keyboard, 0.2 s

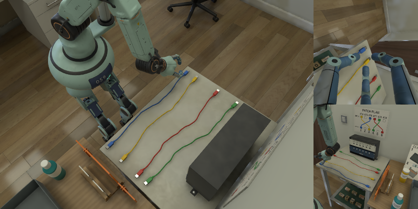R 53 925 760, 50 72 48, 86 -47 -19, 32, tips 0 -24 147, 21 12 147, -21 12 146. Base. Camera 1016, -4 86 52, 100 5 0

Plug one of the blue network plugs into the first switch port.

> d4 f6 w5 i6 e2 j2
